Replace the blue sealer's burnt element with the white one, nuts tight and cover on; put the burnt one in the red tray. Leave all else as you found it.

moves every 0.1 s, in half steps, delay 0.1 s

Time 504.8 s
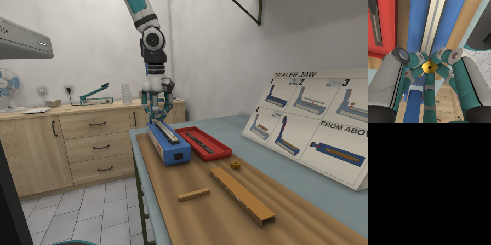C515 R471535412496599510406493533019t500483646i517494646m510515646r490514645l483495646e429381390

R483510566
R491512536
R497510514
R498506501
hold
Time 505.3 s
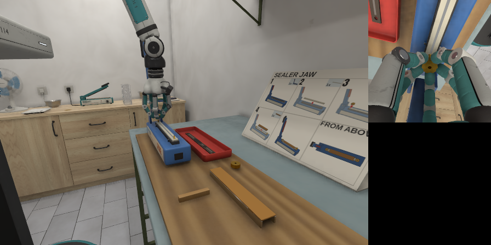C515 R468538425496599511405492531019t500483646i517494646m510515646r490514645l483495646e428384400

R498498497502500499500
hold
hold
R499498498
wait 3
R500498496
hold
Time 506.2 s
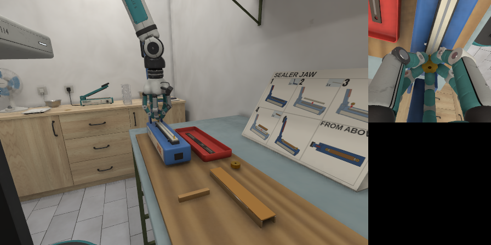C515 R468538425496599512405492531019t500483646i517494646m510515646r490514645l483495646e428384400

hold
hold
R499500498
R499504498
R499506498
R497506499
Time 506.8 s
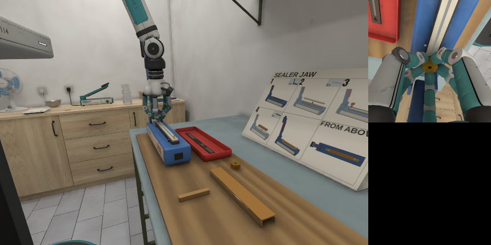C515 R468539425496599512405492531019t500483646i517494646m510515646r490514645l483495646e428385400

R497506499501514502500
R499506498500530504500
R499506498499544505500t500508496i488505493m494489494r507490494l511502494
R499504498497552507500t500507497i490504494m495491495r506492495l510501495
R497502499497560507500t500508496i488505493m494489494r507490494l511502494
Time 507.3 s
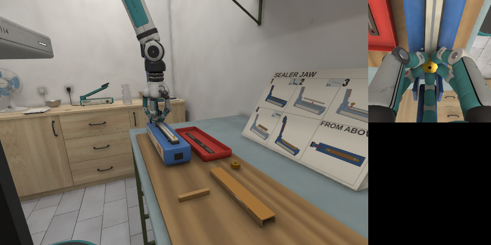C515 R468541425496599512416490554020t500483646i517494646m511515646r490514645l483495646e429387400

R497502499498564508500t500509495i487505492m493488493r508489493l513502493
R497504499498564508500
R497504499498560508500m493489493
R499502498499538505500r508489492
hold
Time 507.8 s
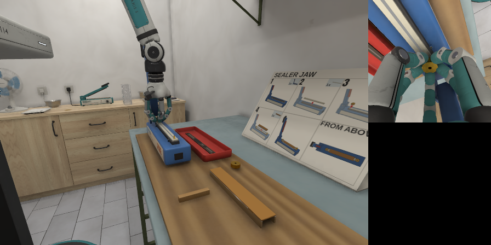C515 R468541425495599512458487590020t500483646i516494645m511514646r490515646l483495646e430387400

hold
Rm491489492r507488492
R497502499500506500500
R497502499499542505500
R497502499498580508500
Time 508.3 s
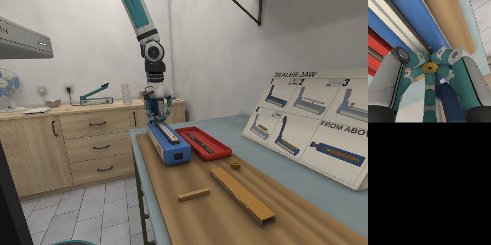C515 R468541425496599512466488593019t500483645i516494645m511515646r490515645l483495646e430387400

R499502498497598511500
R499500498497602514500
R499500498497604514500
R497502499497604514500
R497500499497604514500i487507493l512501495
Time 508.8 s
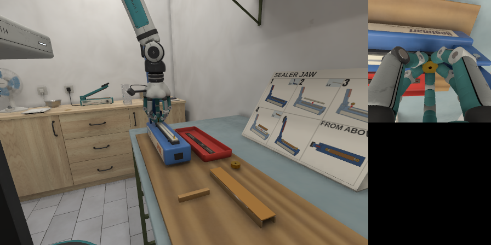C515 R468541425496599512554492584019t500483646i517494645m511515646r490514645l483495646e430387400

R499500498497604514500
R497502499496604512500
R497500499496602512500
R497500499499580510500t500505498i493504496m496494497r503495497l506501497
R499498498501540506500t500501500i500499500m501500500r501500500l501500500
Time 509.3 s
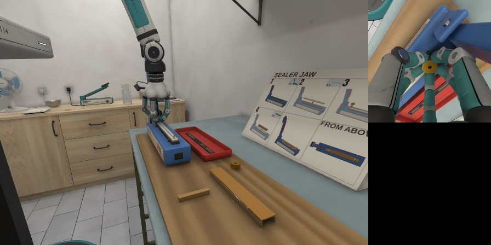C515 R468541425496599511600504506019t500482646i517494646m510514645r490514645l483495646e430387400

R498494497505510504500t500499500i501500500m501501500r500501500l500500499
R498494497512500504500i501500500
R498494497514478501500t500499499l500500499
R500494496513436490500i501500500m500501500r500500499l500499500
R499496498510406482500t500496500i504499500m502503500r498503500l497498500
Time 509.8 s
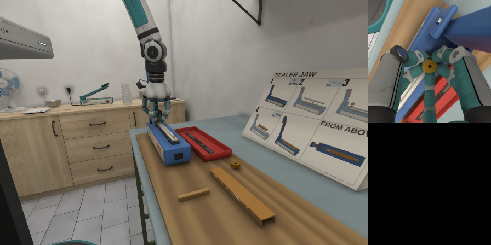C515 R468540425493598518599506509023t500480646i519493646m512516646r489516645l481494646e430387398

R499498498509398480500l496499500
R499498498507398480500
R499498498507398480500l497500500
R499498498508396479500t500499500i501500500m501501500r499501501l498499500
R499498498508396479500
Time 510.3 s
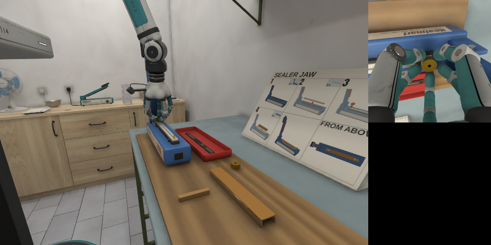C515 R468540425493598519551487585030t500476646i523492646m513519646r487518645l477493646e431387397

R498498497507398480500t500499500i501500500m501501501r499501501
R498498497507398480500
R499498498508398479500r499501500
R496500498508398479500m502501500
R498498497507398480500m501501500
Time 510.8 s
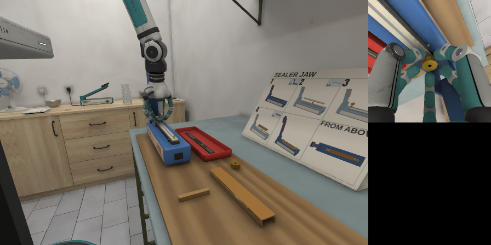C515 R468540425493598520458479588032t500475646i523492646m514520647r486519646l476492646e431387397

R499498498507396480500l500500501
R500498500507400480500
R497500499501432486500
R497502499492472491500i499500500m499500500l501500500
R497502499490494494500t500504500i496501500m497497500r502498501l504501500
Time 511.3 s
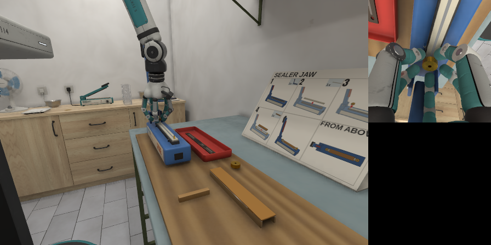C515 R468540425494598517406488531033t500475646i523492646m515520646r485520646l476492647e430387398

R499502498493500497500m497496500r502497501l505502500
R499500498t500504500i495502500r503497500l505502500
Rt500504500i495502500m497496500r503496500l505502500
R499498498499500498500t500501500i498501499m499498499r502498499l503501499
Rt500504498i494502496m496495497r504494497l507502496
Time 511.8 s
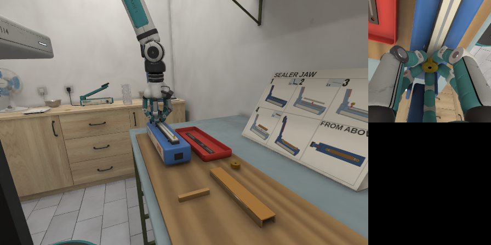C515 R468541425496599513405492531024t500480646i519494647m511516647r488516647l482494647e430387400

R499498498500500500500t500506496i490503494m494491494r506492494l510503493
hold
R499496498500502500500m495493495l508503495
R498496497498534504500t500504498r505494496l508503496
R498496497496572509500m495493496
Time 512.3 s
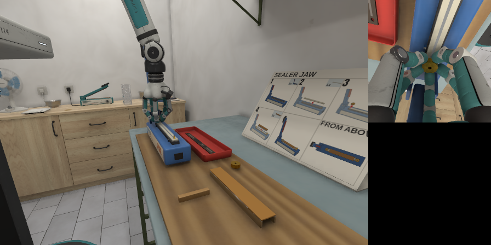C515 R468541425496599512406492534020t500482645i518494646m511515645r489515645l483495645e430387400

R499496498497594511500
R498496497496602512500t500506497i490504494m494492495r505492495l510503495
R498496497497604514500t500507496i488505493m492490493r506490494l512503494
R499496498497604514500i487505493m491490493
R499496498494604513500
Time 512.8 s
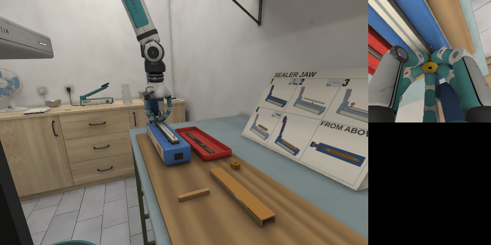C515 R468541425496599512469487594020t500482645i518494645m511515646r490515645l484495645e430387400

R496496498494604513500
R496496498497604514500t500507497i488505493l511502494
R496496498497606514500i487505493l512503494
R497496499497604514500
R497496499497604514500i487504492
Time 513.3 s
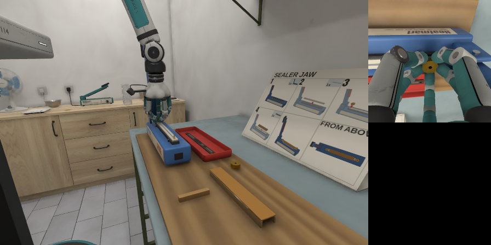C515 R468541425496599512561493579020t500482645i518494646m511514646r490514645l484495645e430387400

R497496499497604514500
R497496499497604514500
R497496499496598512500t500506497i490503495m493493495r505494497l509502496
R499496498498562508500t500502499i497501499m498498499r502498499l503501499
R499496498503522505500t500499500i501500500m500501500r500501500l500500499
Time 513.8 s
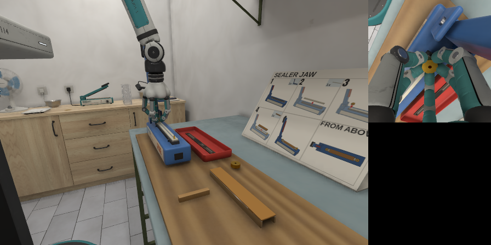C515 R468541425496599511600504500020t500481646i518494646m511514645r490514645l484495646e429387400

R499494498509504504500m501501500l500500499
R498494497514492503500t500499500r499500500l500500499
R500494496514456496500i501499500m501501500r500500499l500500499
R499496498511420487500t500497500i503499500m502502500r499502499l498499500
R499498498509402480500i503499500l497499500
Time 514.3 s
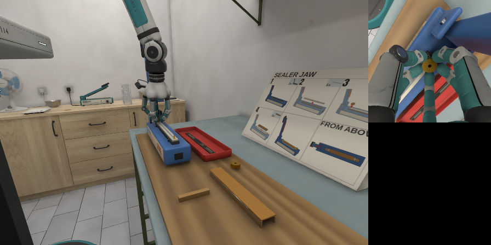C515 R468540425493598519598504518024t500480646i519494646m512516646r488516645l481494646e431387398

R499498498508396479500
R498498497507396480500m501501500
R498498497507398480500t500499500i502499500m501502500r499501501l498499500
R499498498508398479500t500498500r498502501
R499498498508396479500t500498501r498502502l498499501
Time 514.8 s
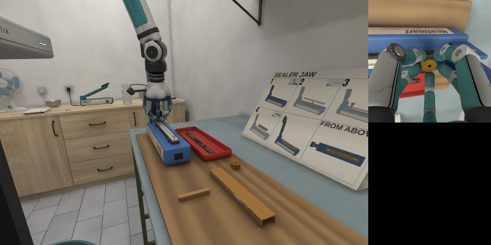C515 R468540425493598519542485589030t500477646i523493646m514518646r487518645l478493646e431387397

R499498498507396480500m501502501
R499498498507398480500r499501501
R498498497507398480500l499500500
R496498498507398480500
R499498498508398479500
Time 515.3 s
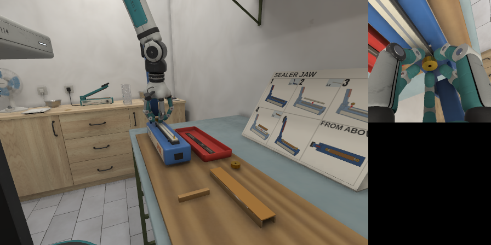C515 R468540425493598519449480584033t500475647i523492646m515520647r485518646l477492646e431387397

R497498499509396480500r500503501
R498500497504412484500
R499502498496452489500r500501500
R497502499490486492500t500503500i498501501m498498500r502498500l502501501
R498502501492500495500t500505500i496501501m497496500r503496500l504501501
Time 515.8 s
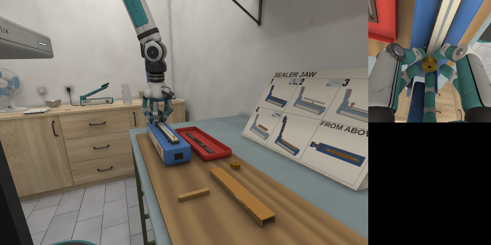C515 R468541425494599516405489530034t500475647i523492646m515520647r485521647l476492646e430387398

R499500498493500497500t500505500i496501500r503496500l504501500
Rt500506500i495502500m497495500r503496500l506502500
Rt500502499i497501499m498497499r501497499l504501499
Rt500505497i492503496m495493496r504493496l508503496
R497498499t500508495i488504493m492489493r507489493l512504493
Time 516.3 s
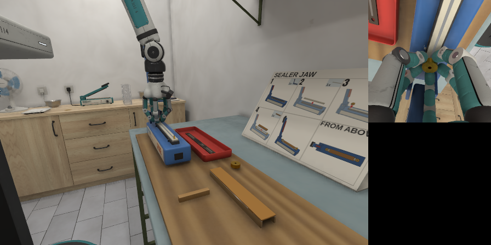C515 R468541425496599512405492531023t500481647i519494647m512516647r489516647l482494647e430387400

Rt500510495i486505492m491488492r509488492l514505492
hold
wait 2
R496496498499544505500
R496496498497586511500
R497496499497602514500
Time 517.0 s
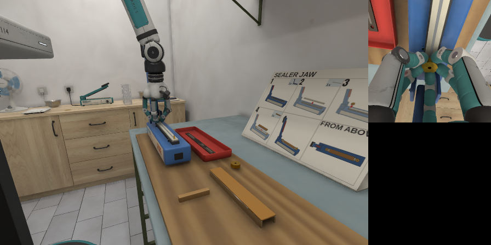C515 R468541425496599512414490550019t500482646i517494646m511514646r490515646l483494646e429387400

R497496499497604514500
R496496498496606512500
R496496498496606512500
R497496499497604514500
R497496499497604514500
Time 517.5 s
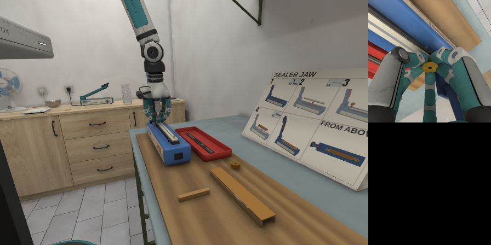C515 R468541425497599512493488599019t500482646i517493646m511514646r490515645l483495646e429387400

R497496499497606514500
R497496499497606514500i487507492m491489492r506489493l512503493
R497496499497604514500
R497496499497604514500
R497496499497604514500
